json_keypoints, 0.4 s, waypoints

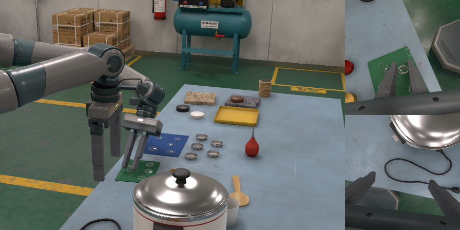R 684 -233 215, 0 0 -100, 0 -100 0, 128. L 642 135 29, -16 -58 -80, -97 26 0, 25. Camera 1023 -1311 757, -16 93 -35, 98 17 2
{"right": {"points": [684.1, -233.1, 335.3, 683.7, -159.3, 215.2, 683.8, -307.3, 215.4]}, "left": {"points": [661.5, 205.1, 124.2, 620.9, 140.8, 28.7, 664.1, 129.4, 28.5]}}

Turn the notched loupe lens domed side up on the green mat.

{"right": {"points": [683.8, -233.8, 335.3, 683.6, -159.9, 215.2, 683.7, -307.9, 215.3]}, "left": {"points": [651.7, 168.1, 144.9, 621.4, 141.0, 29.9, 663.4, 130.0, 29.6]}}
